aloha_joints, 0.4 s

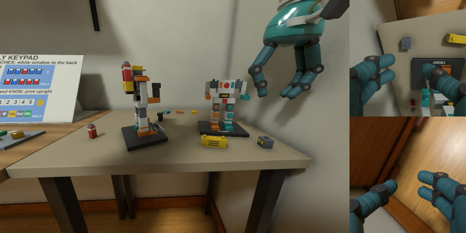R joints 41 -11 146 44 86 23 88, -127 -243 275, -62 -1 -78, 52 74 -42, 25, tips 0 -22 145, 12 21 147, -12 21 147. L joints 156 17 -122 71 -35 66 157, 496 -115 918, 1 1 -100, -12 99 0, 33, tips 0 25 146, 12 -24 147, -12 -24 147. Torso joints 370. Base. Head 16 17. Camera 183 26 938, 92 27 -29, 28 -96 0
[2.716, 0.292, -2.132, 1.231, -0.607, 1.150, 2.743, 0.26, 0.000, 0.025, 0.146, 0.012, -0.024, 0.147, -0.012, -0.024, 0.147, 0.720, -0.199, 2.554, 0.760, 1.503, 0.409, 1.540, 0.20, 0.000, -0.022, 0.145, 0.012, 0.021, 0.147, -0.012, 0.021, 0.147, 0.370, 0.000, 0.000, 0.000, 0.283, 0.299]

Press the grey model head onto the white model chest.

[2.649, 0.236, -2.180, 1.257, -0.627, 1.032, 2.841, 0.26, 0.000, 0.026, 0.146, 0.012, -0.024, 0.147, -0.012, -0.025, 0.147, 0.720, -0.200, 2.554, 0.760, 1.503, 0.409, 1.540, 0.20, 0.000, -0.021, 0.146, 0.012, 0.021, 0.147, -0.012, 0.021, 0.147, 0.370, 0.000, 0.000, 0.000, 0.282, 0.300]
